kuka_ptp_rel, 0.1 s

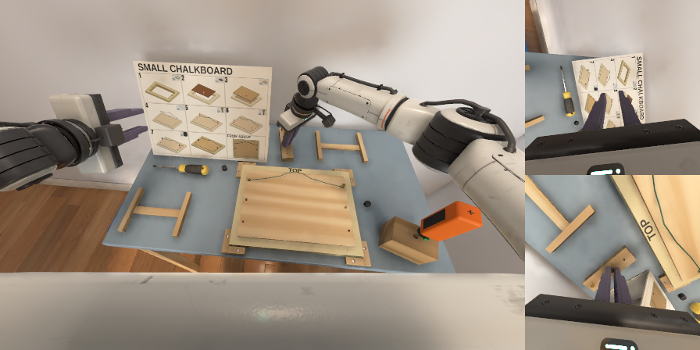R joints 73 13 -85 51 77 -68 -2, 627 -87 41, 16 14 -98, -65 76 0, 8. L joints 23 74 -31 141 24 -66 -25, 501 296 251, 85 0 -52, 52 -1 85, 30. Torso joints 393. Base. Head 0 57. Camera 140 0 569, 55 0 -84, 0 -100 0

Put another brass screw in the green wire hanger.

R: PTP_REL {A1 0.45, A2 0.71, A3 0.04, A4 2.33, A5 -0.25, A6 -0.78, A7 1.62}
R: GRIP(0.0)
